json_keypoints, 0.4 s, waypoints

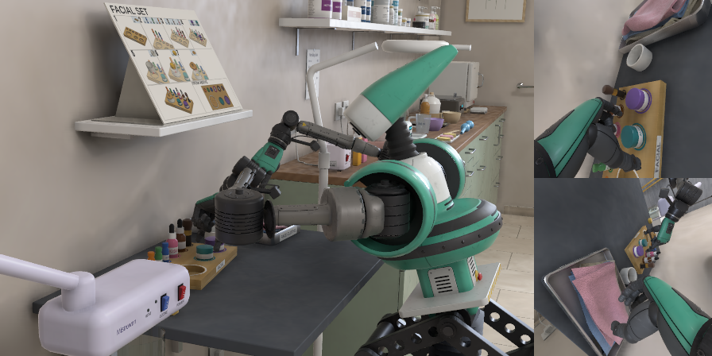R 605 -322 907, 44 -11 -89, -11 98 -18, 36, tips 15 21 124, 21 72 125, 4 73 125, -12 72 122, -27 75 109. L 579 57 846, 20 29 -94, -81 58 0, 57, tips 15 2 125, 15 -96 126, 7 -44 74, -10 -40 66, -21 -39 60. Base. Camera -240 1652 1343, 38 -91 -18, -92 -39 2
{"right": {"points": [551.4, -308.2, 1014.1, 607.7, -349.2, 912.4, 601.3, -294.0, 902.3], "thumb": [14.9, 21.0, 124.4], "index": [21.0, 72.2, 125.4], "middle": [4.1, 72.8, 125.2], "ring": [-12.1, 72.4, 121.5], "little": [-27.3, 74.9, 109.2]}, "left": {"points": [554.6, 22.7, 957.9, 547.6, 79.4, 845.6, 610.0, 34.8, 845.4], "thumb": [15.5, 1.7, 125.0], "index": [15.2, -96.1, 125.8], "middle": [6.7, -44.0, 73.9], "ring": [-9.8, -39.9, 65.8], "little": [-21.4, -39.1, 59.7]}, "base": [0.0, 0.0, 0.000]}

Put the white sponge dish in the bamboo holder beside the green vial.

{"right": {"points": [550.3, -308.3, 1014.6, 607.2, -349.3, 913.2, 600.7, -293.8, 903.0], "thumb": [15.1, 20.4, 124.2], "index": [21.0, 72.0, 125.3], "middle": [4.0, 72.7, 124.8], "ring": [-12.1, 72.9, 121.9], "little": [-27.2, 75.1, 109.2]}, "left": {"points": [547.9, -12.8, 987.9, 537.8, 46.1, 875.7, 606.2, -2.7, 875.4], "thumb": [15.5, 6.9, 124.7], "index": [15.4, -100.6, 125.6], "middle": [6.7, -43.9, 73.3], "ring": [-9.8, -39.9, 65.9], "little": [-21.4, -39.5, 59.2]}, "base": [0.2, -0.6, 0.001]}
